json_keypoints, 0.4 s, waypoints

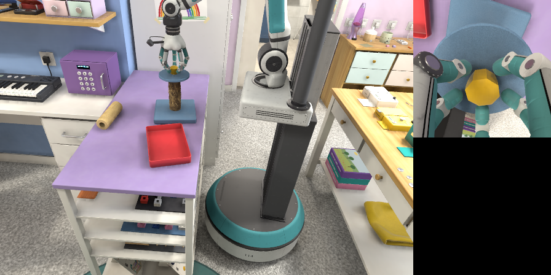R 482 52 1038, 0 0 -100, -37 -93 0, 50, tips 0 -33 146, 32 -11 146, 19 26 147, -19 27 147, -31 -10 146. Base. Camera 132 1165 1505, 13 -80 -59, -98 -20 4
{"arm": {"points": [482.6, 52.0, 1158.0, 495.1, 84.7, 1038.0, 469.1, 19.9, 1037.9], "thumb": [0.0, -33.0, 146.5], "index": [31.6, -10.6, 146.4], "middle": [18.8, 26.5, 146.6], "ring": [-19.4, 27.0, 146.5], "little": [-30.8, -10.3, 146.2]}, "base": [0.0, 0.0, 0.000]}

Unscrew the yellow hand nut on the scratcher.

{"arm": {"points": [482.3, 52.1, 1158.3, 507.8, 64.1, 1038.3, 455.8, 41.1, 1038.4], "thumb": [0.0, -25.6, 146.5], "index": [22.9, -7.5, 146.4], "middle": [16.3, 22.5, 146.6], "ring": [-14.3, 19.8, 146.5], "little": [-23.2, -7.7, 146.2]}, "base": [-0.1, 0.2, 0.000]}
